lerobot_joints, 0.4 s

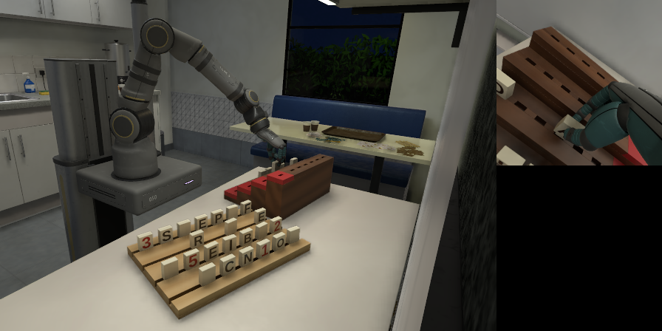R joints -21 13 23 119 -57 31 101, 420 259 954, -1 18 -98, 98 -17 -4, 3, tips 12 28 104, 13 49 105, 6 38 52. Torso joints 551. Base. Camera 842 -627 1274, -48 81 -32, 85 52 4
{"j1.pos": -20.5, "j2.pos": 13.1, "j3.pos": 22.9, "j4.pos": 119.0, "j5.pos": -56.8, "j6.pos": 31.4, "j7.pos": 100.5, "grip.pos": 4, "thumb_x.pos": 12.5, "thumb_y.pos": 28.2, "thumb_z.pos": 104.1, "index_x.pos": 13.3, "index_y.pos": 49.3, "index_z.pos": 104.8, "middle_x.pos": 5.8, "middle_y.pos": 38.1, "middle_z.pos": 52.3, "t1.pos": 550.7, "forward.pos": 0.0, "left.pos": 0.0, "turn_left.pos": 0.0}

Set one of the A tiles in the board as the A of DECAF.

{"j1.pos": -21.0, "j2.pos": 13.7, "j3.pos": 22.4, "j4.pos": 119.4, "j5.pos": -58.4, "j6.pos": 30.9, "j7.pos": 102.2, "grip.pos": 0, "thumb_x.pos": 13.6, "thumb_y.pos": 35.0, "thumb_z.pos": 102.4, "index_x.pos": 14.1, "index_y.pos": 43.5, "index_z.pos": 103.1, "middle_x.pos": 5.8, "middle_y.pos": 37.6, "middle_z.pos": 52.9, "t1.pos": 550.7, "forward.pos": -0.1, "left.pos": 0.1, "turn_left.pos": 0.0}
